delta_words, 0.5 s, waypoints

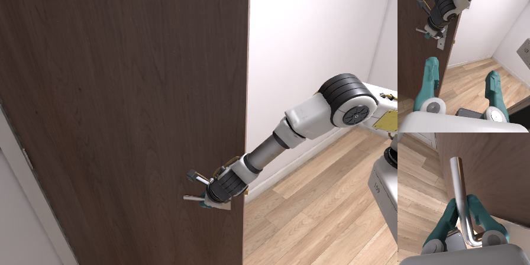R -27 681 648, -41 80 44, 20 -39 90, 8. L 124 559 311, 3 12 99, 100 -6 -2, 72. Camera 1698, -4 56 83, 100 7 0

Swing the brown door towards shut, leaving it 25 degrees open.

R right 33 up 1 away 207 tipaway 3 ccw 17 close 8 L left 1 near 1 tipaway 0
